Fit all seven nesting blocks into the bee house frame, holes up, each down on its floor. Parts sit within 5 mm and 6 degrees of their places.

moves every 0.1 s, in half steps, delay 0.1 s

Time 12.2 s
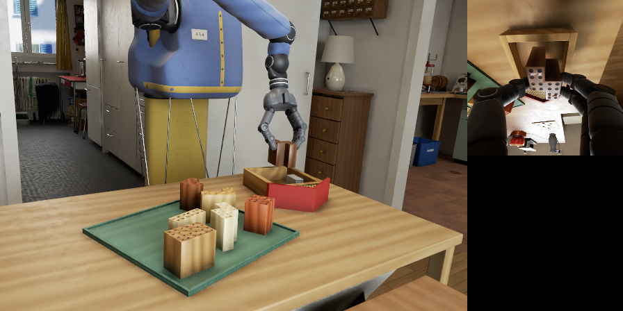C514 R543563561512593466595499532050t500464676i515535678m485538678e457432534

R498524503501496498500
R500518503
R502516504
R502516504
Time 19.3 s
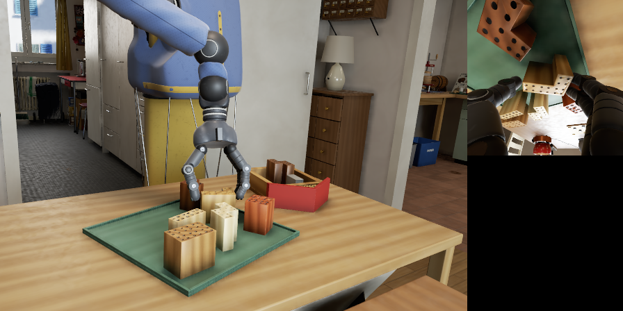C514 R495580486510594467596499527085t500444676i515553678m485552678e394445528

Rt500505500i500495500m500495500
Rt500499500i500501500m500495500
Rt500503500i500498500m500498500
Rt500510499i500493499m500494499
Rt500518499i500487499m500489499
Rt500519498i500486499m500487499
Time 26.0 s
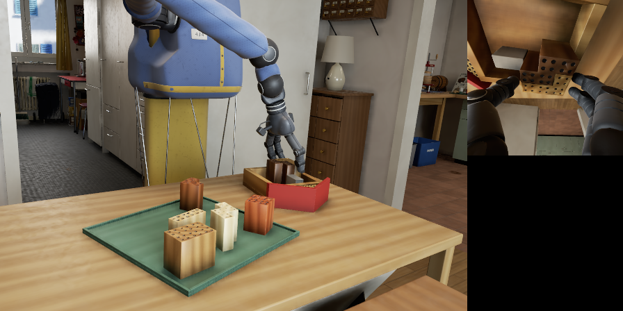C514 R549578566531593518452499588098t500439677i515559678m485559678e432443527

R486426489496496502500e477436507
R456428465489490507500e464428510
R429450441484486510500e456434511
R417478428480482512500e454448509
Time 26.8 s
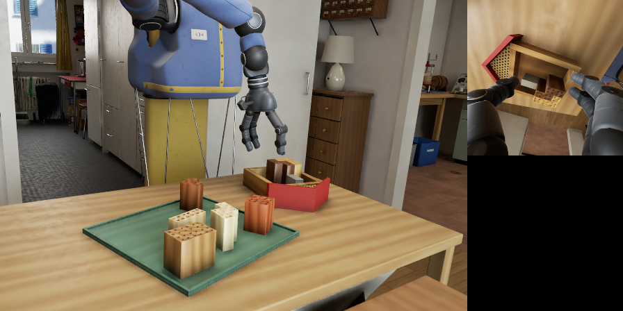C514 R523562543517599502435509575098t500439677i515559678m485559678e414425530

R410500423475474521500e453526495
R409504422477476523500e457526496
R409502422478476524500
R410502423480478525500
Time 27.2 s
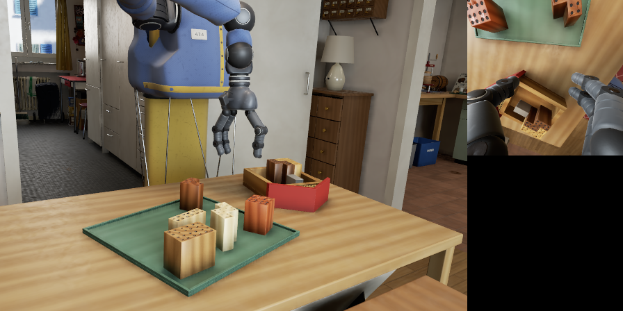C514 R506562527505599490422511561098t500439677i515559678m485559678e406428529

R412502424481478523500
R412508424483480522500e471490505
R423520436486484517500e482496503
R447536455489488514500e484530495
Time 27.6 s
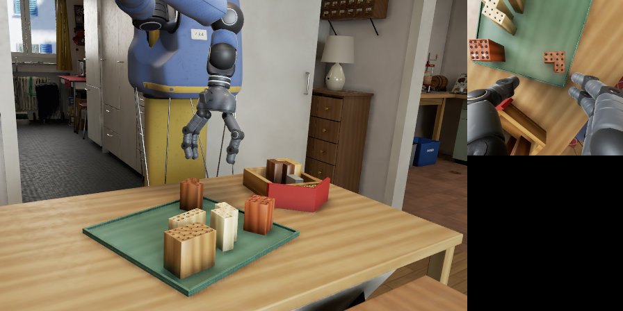C514 R486562510493597477412505546098t500439677i515559678m485559678e399426530

R472534475493492509500e486548492
R489520491496498505500e494528495
Re498508499
hold
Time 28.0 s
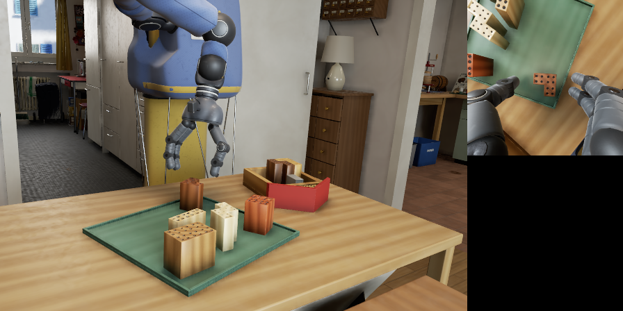C514 R478568503488595472409501541098t500439677i515559678m485559678e397432529

hold
hold
R503512502t500506500i500496500m500496500
R506522502t500513500i500488500m500488500
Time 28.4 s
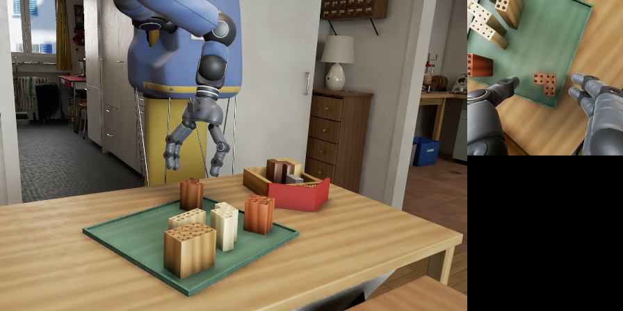C514 R479568503488595471409501541097t500439677i515559678m485559678e397433529

R504528501t500512500i500488500m500488500
R502528501t500501500i500498500m500498500
R499530504t500507500i500494500m500494500
R500528503t500501500i500498500m500498500
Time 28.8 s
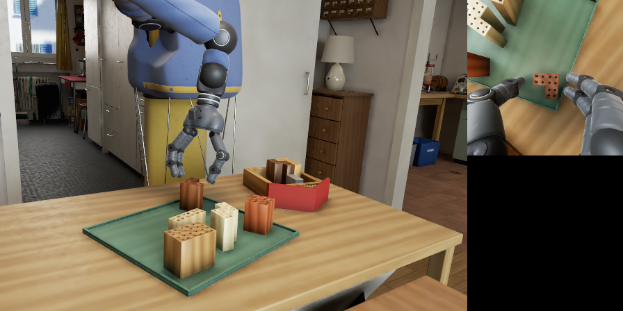C514 R479574503488595472409500541077t500450677i515549678m485549678e399435528

R502524501t500508499i500493499m500493499
R500518503t500499500i500499500m500499500
R499510504t500499500
hold
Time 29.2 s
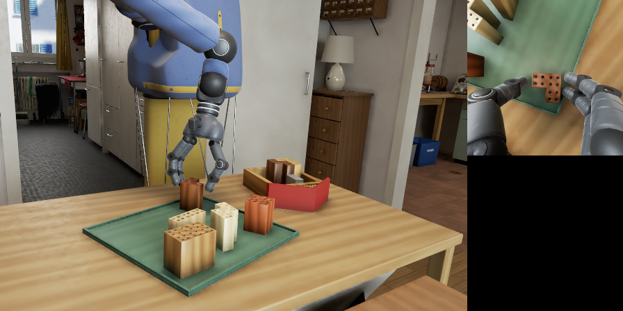C514 R479579503488595471409500541069t500454676i515545678m485545678e400439528

hold
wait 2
Rt500504500i500496500m500496500
Rt500505500i500495500m500495500
Rt500505500i500495500m500495500
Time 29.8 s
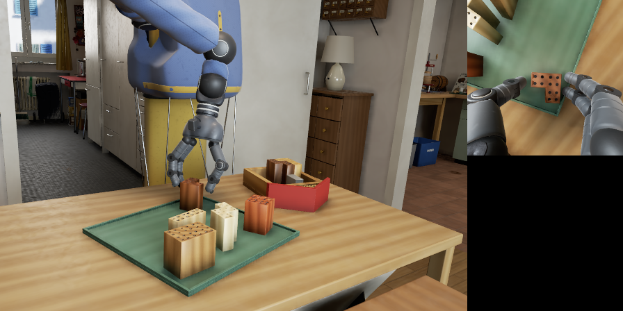C514 R479579503488595471409501541069t500453676i515545678m485545678e400439528

Rt500505500i500495500m500495500
Rt500505500i500495500m500495500
Rt500505500i500495500m500495500
Rt500505500i500495500m500495500
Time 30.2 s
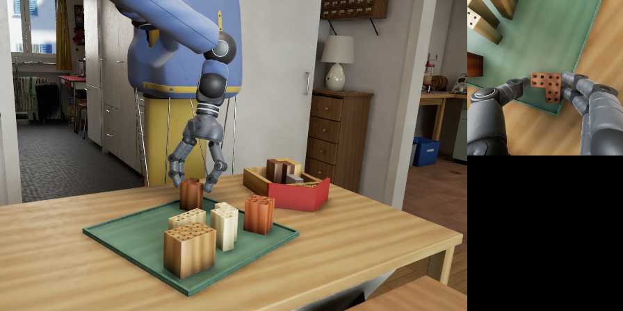C514 R479579503488595471409501541057t500460677i515539678m485539678e400439528

Rt500501500i500495500m500499500
Rt500504499i500497499m500497499
Rt500510497i500493498m500492498
Rt500517496i500489497m500488497
Rt500517496i500488497m500487497
R500492503t500517496i500487497
R500462503m500487497
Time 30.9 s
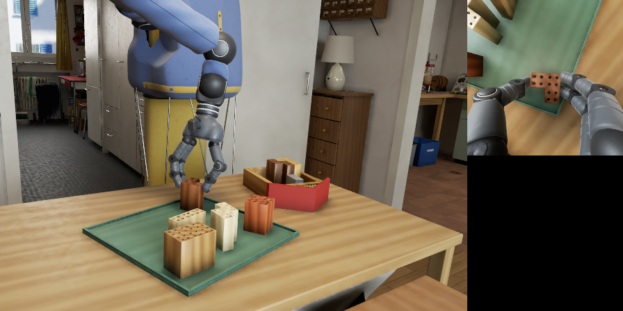C514 R479579503488595471409501541050t500464676i515536678m485536678e400439528

R502426504e484452510
R502398504
R509388507500496500500
R542412524502486501500
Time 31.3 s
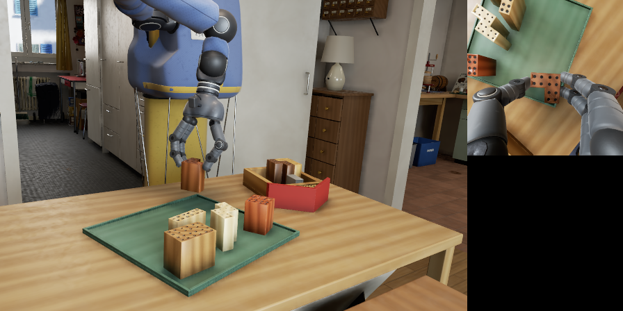C514 R479562503488595471409501541050t500464676i515536678m485536678e396431530

R580444541500474503500e552460503
R602474551499462502500e574470500
R609494556499458502500
R606502559500456500500
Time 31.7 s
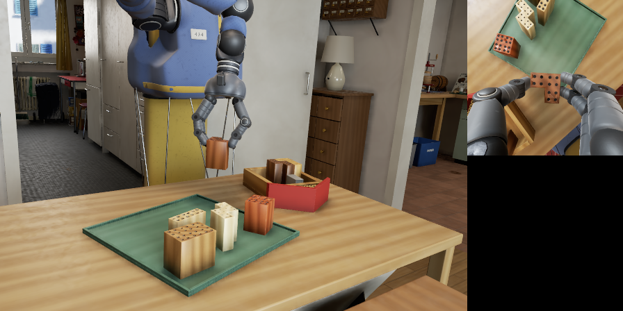C514 R500552513495595469401500516050t500464676i515536678m485536678e409421531

R605500558501452498500
R606498556501452498500e564496503
R607500555500454500500e569494504
R607504555500458500500e569500504
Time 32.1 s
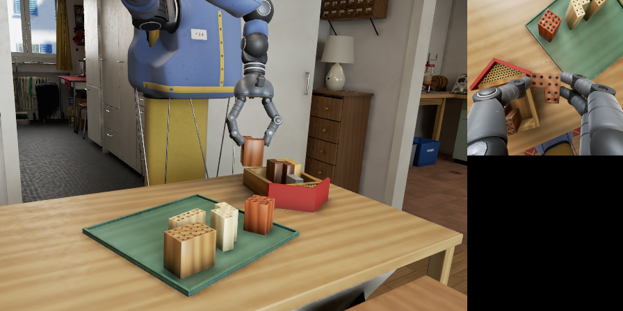C514 R523552525506595469402500480050t500464676i515536678m485536678e425421531

R598512553501464498500e563508504
R571524539500474497500e544516502
R542530524500482497500e524518499
R517520511e505514497
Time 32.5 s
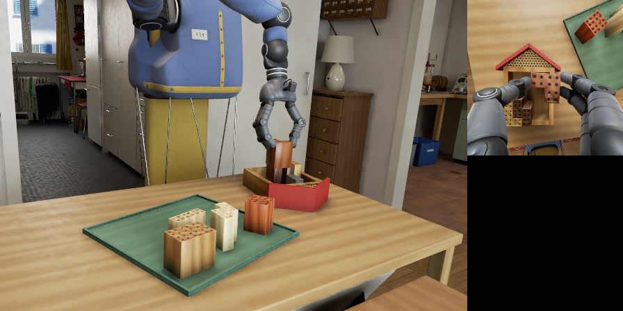C514 R539556533512595471408500462050t500464676i515536678m485536678e436422532

R503508505
hold
hold
R503514502
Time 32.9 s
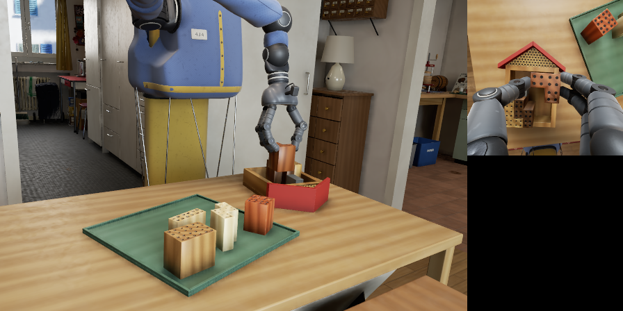C514 R540557534513595472409501460050t500464676i515536678m485536678e438424532

R504528501
R502536501
R502534501
R500534503
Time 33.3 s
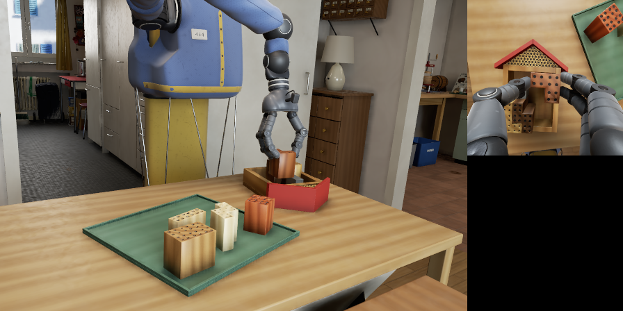C514 R540564533513595472409501460050t500464676i515536678m485536678e440429531

R500532503
R497538500
R497544498
R498540496
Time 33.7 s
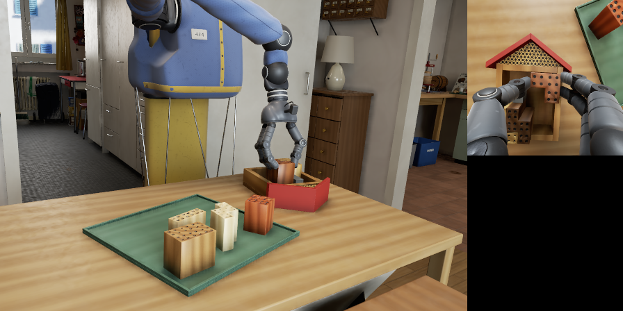C514 R540571533513595472408501460050t500464676i515536678m485536678e441433530

R500532500e504514498
R500522503498498499500
R500512503
R500506503
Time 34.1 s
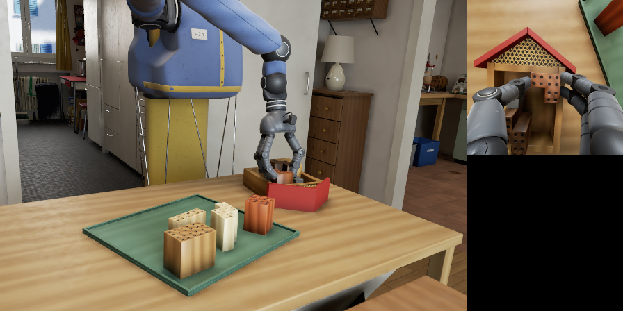C514 R540578533514595472409501459050t500464676i515536678m485536678e442438529

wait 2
Rt500508498i500493499m500493499
R500502503t500501500i500499500m500499500
Rt500499500i500502500m500502500
Rt500498500i500503500m500503500
Rt500497500i500504500m500504500
Rt500495500i500504500m500504500
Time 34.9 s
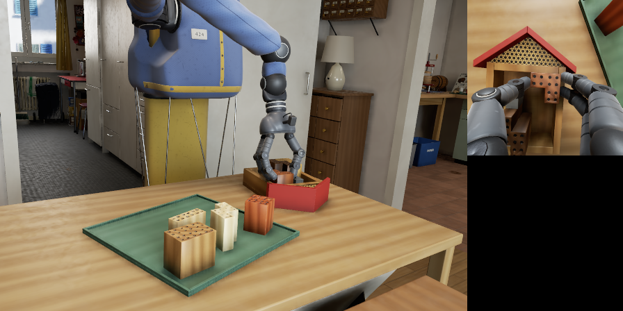C514 R540578533514595472409501459054t500461676i515538678m485538678e442438529

hold
hold
R500482503
R500448503
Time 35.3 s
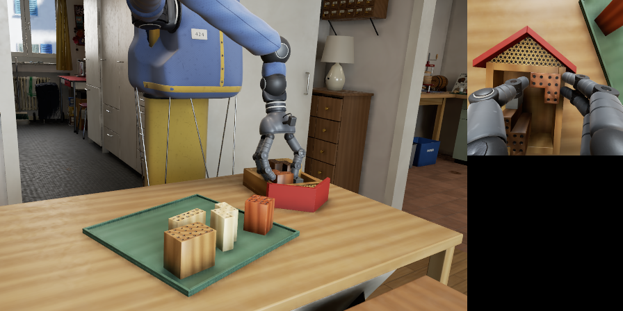C514 R540578533514595472409501459062t500457676i515542678m485542678e441437529

R490426487502506501500
R471428459502514501500
R452448431502522501500e446466500
R441476414503526502500e446484498
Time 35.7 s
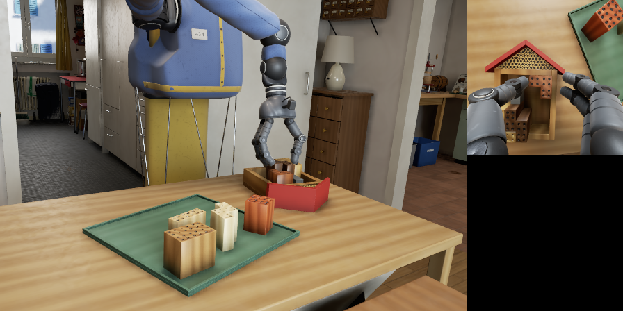C514 R537565528512595471407501463062t500457676i515542678m485542678e436430530

R437494406502530504500e448500494
R435500405500532503500e455504495
R437500409499534502500
R434498409499536502500
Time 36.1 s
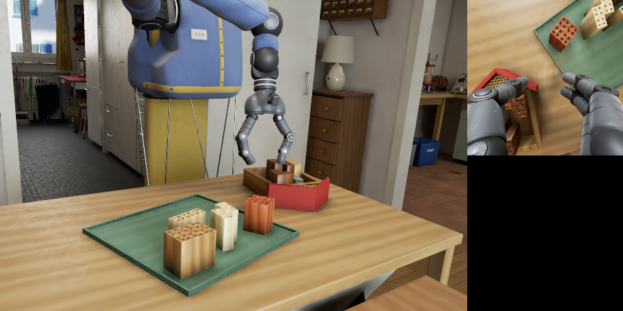C514 R524562508505596471401500484062t500457676i515542678m485542678e425429529

R436500408496536502500
R434500406496536502500e481508498
R436500408496536502500e488506498
R437498406493536502500
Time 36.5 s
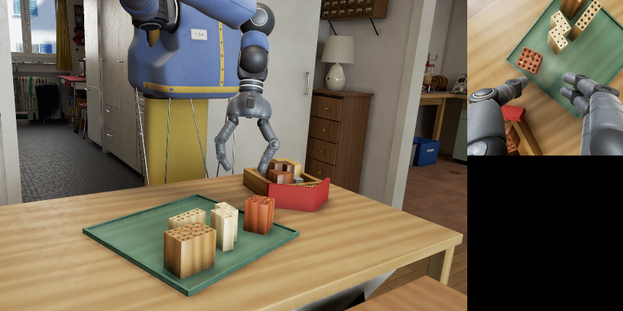C514 R509562487496596471401499511062t500457676i515542678m485542678e418431528

R436500408493534502500
R436500408493534502500
R436502408493532502500
R437506409493528502500
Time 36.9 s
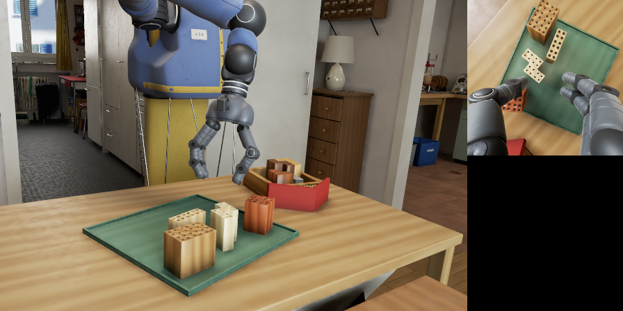C514 R495562466487594470407499537062t500457676i515542678m485542678e415434528

R446518426493522502500e510520497
R465532451494516501500
R483530473494510501500
hold
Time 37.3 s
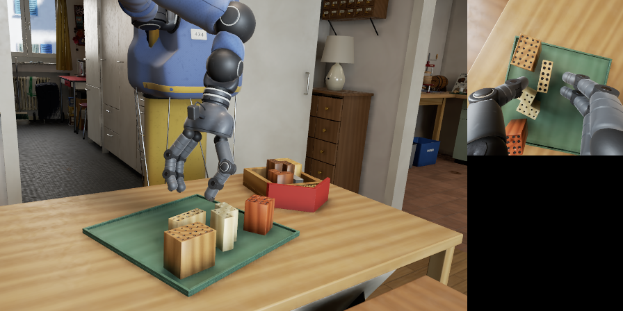C514 R482567448481593470416500554062t500457676i515542678m485542678e417440527

hold
hold
hold
hold
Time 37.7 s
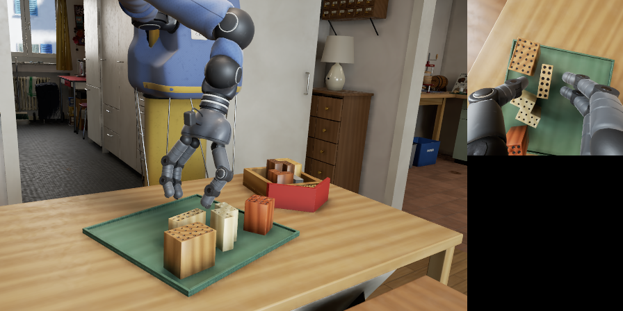C514 R482568448480593469416500555062t500457676i515542678m485542678e417440527

R503512502t500504500i500496500m500496500
R506524502t500505500i500495500e505532497
R503530502i500495500m500495500e502546494
R499532502t500505500i500495500m500495500e501540496
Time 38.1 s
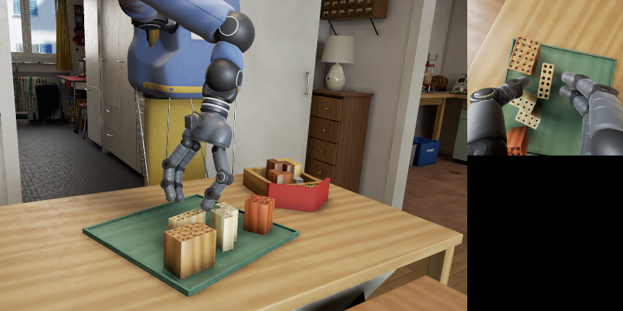C514 R483571448480593469416500554056t500460676i515538678m485539678e417445526

R500530503t500501500i500499500m500500501
R502530504t500504500i500497500m500497500
R502524504t500502500
R500518503t500505499i500496499m500495499
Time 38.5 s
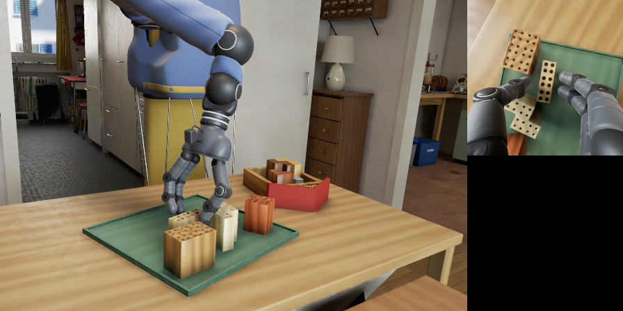C514 R483577448480593469416500554050t500463676i515536678m485536678e418449526

R500510503t500500501i500499500m500499500
Rt500499500
hold
hold
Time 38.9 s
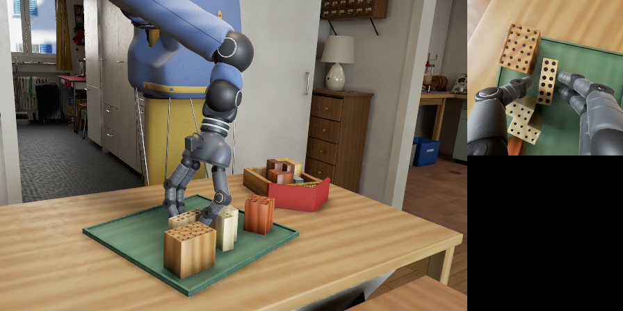C514 R483580448480593469416500554046t500465676i515534678m485534678e418451526

hold
hold
R499498502
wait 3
Rt500504500i500495500m500495500
hold
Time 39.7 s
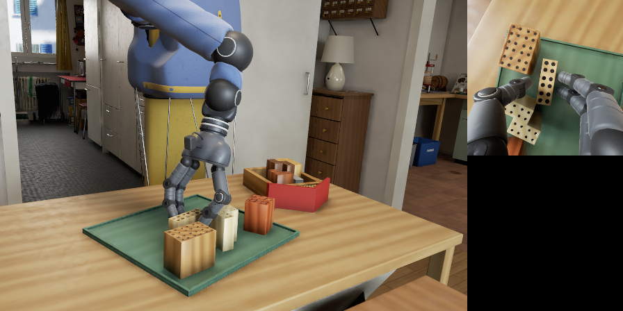C514 R483580448480593469416500554045t500465676i515533678m485533678e418450526

Rt500504500i500495500m500495500
Rt500504500i500495500m500495500
Rt500504500i500495500m500495500
Rt500504500i500495500m500495500
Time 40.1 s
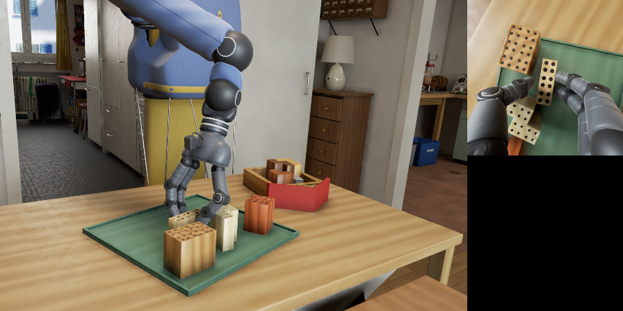C514 R483580448480593469416500554033t500471676i515526678m485526678e418450526

Rt500504500i500495500m500495500
Rt500504500i500495500m500495500
Rt500504500i500495500m500495500
Rt500499500i500501500m500495500
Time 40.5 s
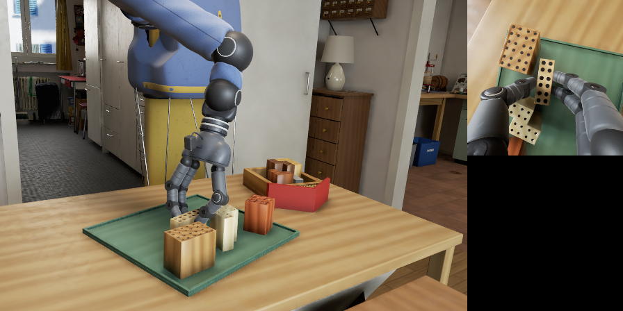C514 R483580448480593469416500554025t500474676i515523678m485521678e418450526

Rt500503499i500497499m500498499
Rt500509497i500492497m500494497
Rt500516495i500488496m500490496
Rt500517494i500487496m500489496
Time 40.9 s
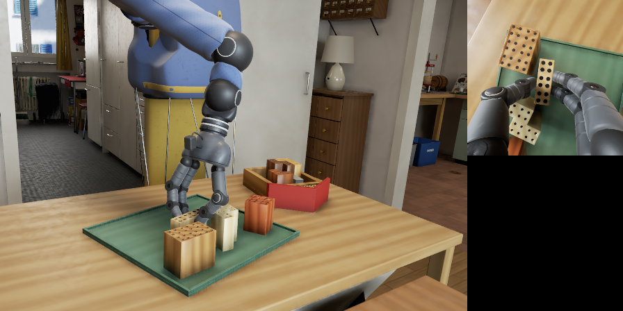C514 R483580448480593469416500554023t500475676i515521678m485520678e418450526

R499480504m500488496
R499446504
R500412503
R502392504
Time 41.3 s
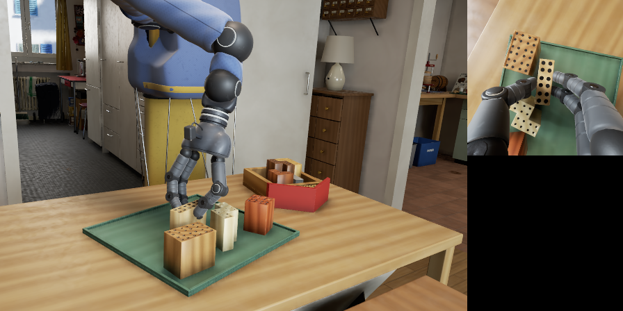C514 R483572448480593469416501554022t500476676i515521678m485520678e416447526

R514398521500496500500e495444506
R537424550500488500500e499450507
R557454573502482501500
R568480588502478501500
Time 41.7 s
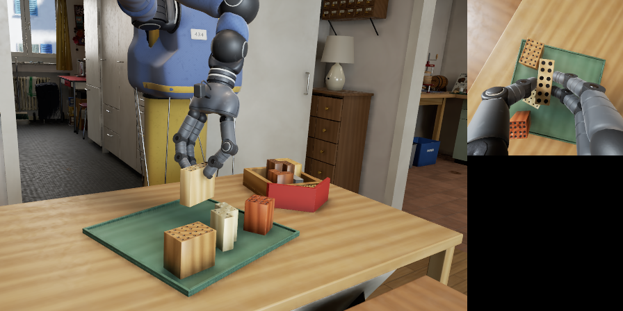C514 R488553455483593467413501549022t500476676i515521678m485520678e412435527

R572498593500474500500
R570502595500472500500
R570500595502470501500e523484503
R570498595502470501500
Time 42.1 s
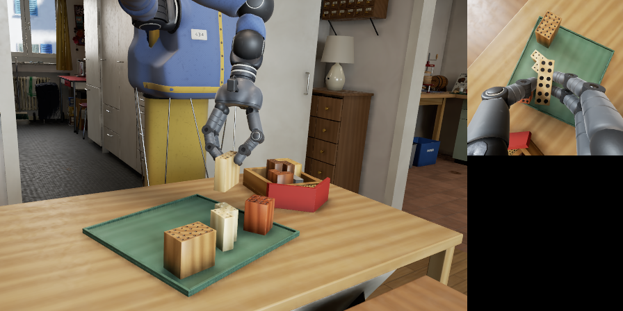C514 R505552476490593464404501528022t500476676i515521678m485520678e416431528

R572500596500470500500
R570502595501468498500
R569502593503466500500e526492503
R570500595503466500500e535490505
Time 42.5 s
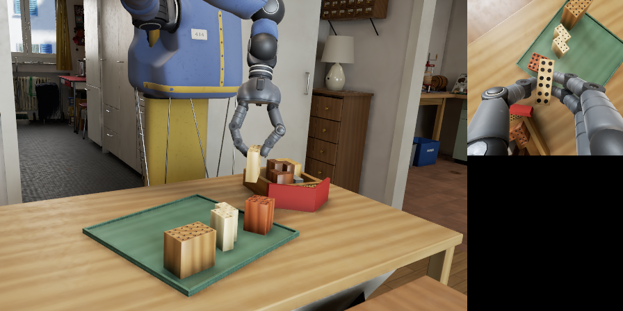C514 R518552494498593463400501507022t500476676i515521678m485520678e421430529

R570500595500468500500e537492504
R570500595500468500500e542494505
R570500595501468498500e543494507
R569500593501470498500
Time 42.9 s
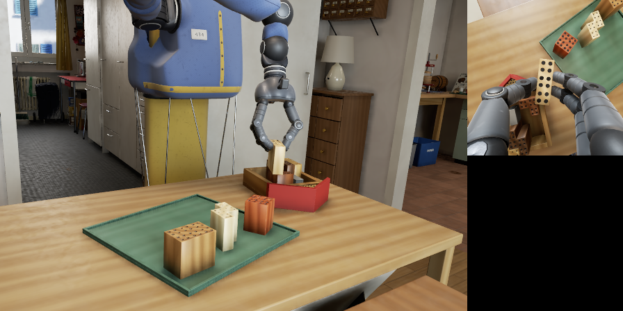C514 R534552515507593463402501483022t500476676i515521678m485520678e431427530

R569500593500470500500
R570500595500472500500
R572502593501474498500
R567508589502476501500e563500514
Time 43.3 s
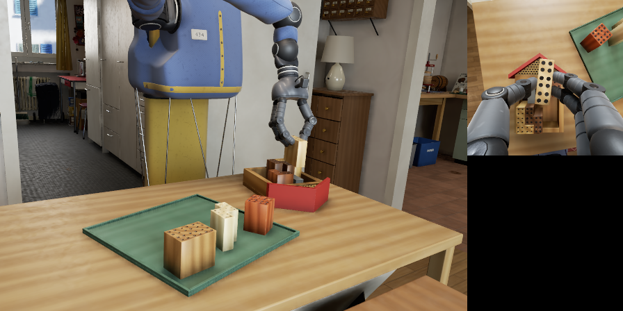C514 R551552537516593466409501460022t500476676i515521678m485520678e446427533

R554516574500482500500e556504514
R538526551501486498500e533514506
R519526528501492498500
R505514509
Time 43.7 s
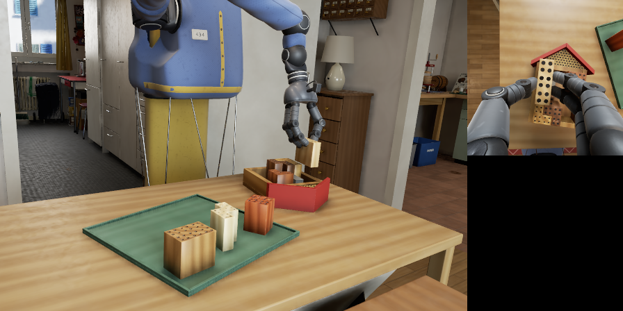C514 R560556548519593468413501450022t500476676i515521678m485520678e455428535

R500504503
hold
hold
R499504502500504500500
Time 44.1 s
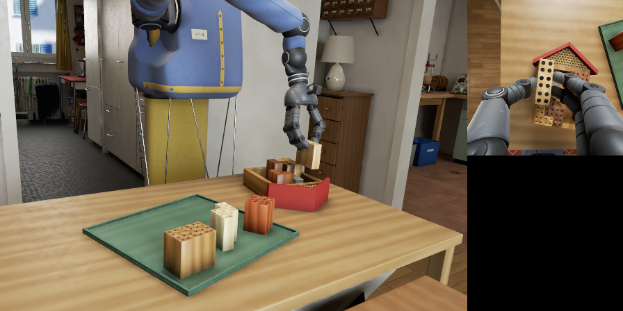C514 R560557549519593468413501450022t500476676i515521678m485520678e457430535

R496508499500508497500
R497508500500508497500
R499508502
R500510503
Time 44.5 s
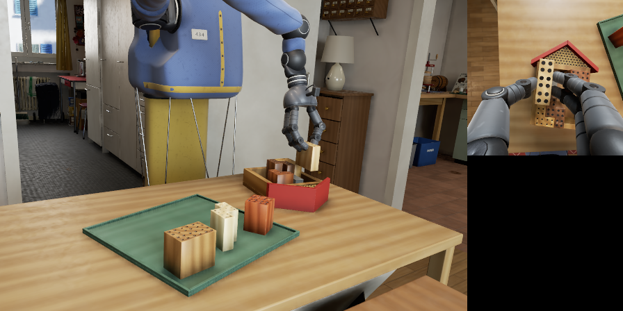C514 R559559548519593468411502454022t500476676i515521678m485520678e457431534

R500518503
R499526504
R501530506
R501526506
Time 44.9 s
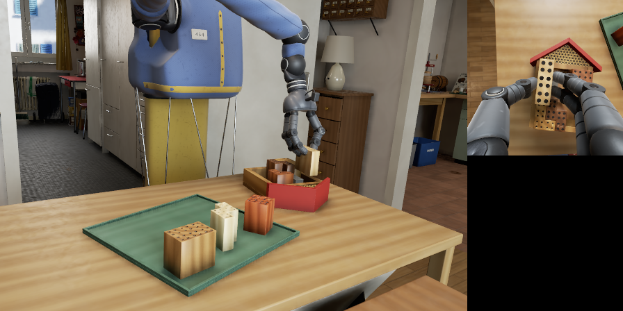C514 R559564548519593468411502454022t500476676i515521678m485520678e458435534

R499518504
R500516503
R500516503
R500510503
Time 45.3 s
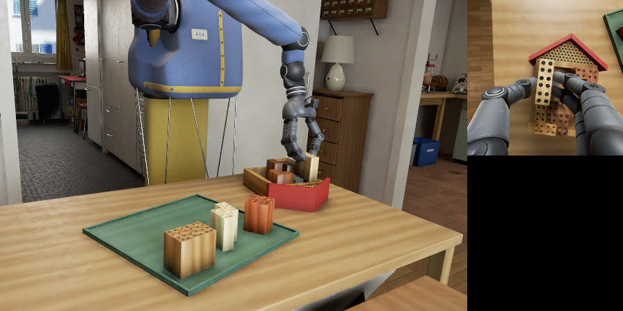C514 R559568549519593468411502454022t500476676i515521678m485520678e458438534

R500504503
hold
hold
R502520504
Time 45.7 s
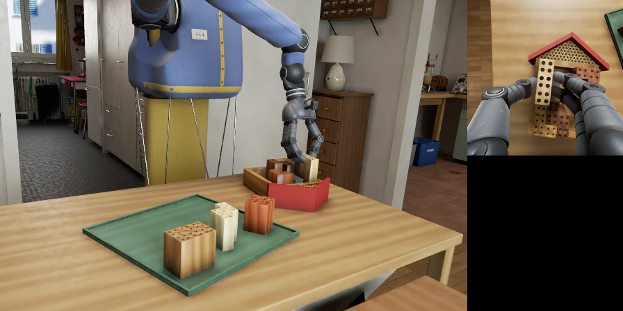C514 R559569549519593468411502454022t500476676i515521678m485520678e458438534

R502540504
R502542504
R502532504
R502522504
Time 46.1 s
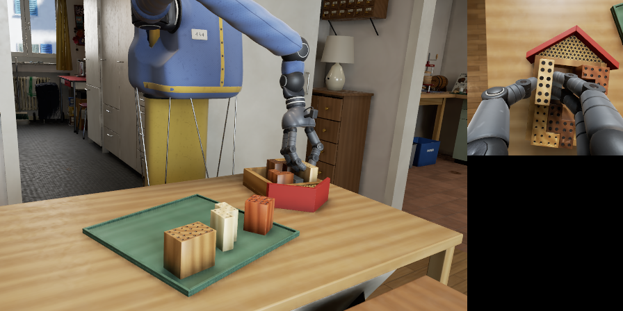C514 R559576549519593468411502454022t500476676i515521678m485520678e460442534

R500514503
R500506503
hold
hold
